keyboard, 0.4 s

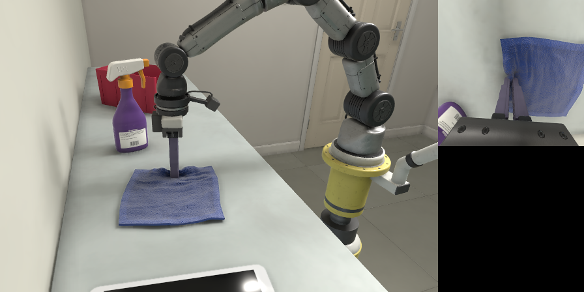R -87 359 595, 0 100 0, 10 0 -100, 6. Camera 374, 1 45 90, 100 -3 0

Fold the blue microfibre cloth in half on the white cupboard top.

> d1 s4
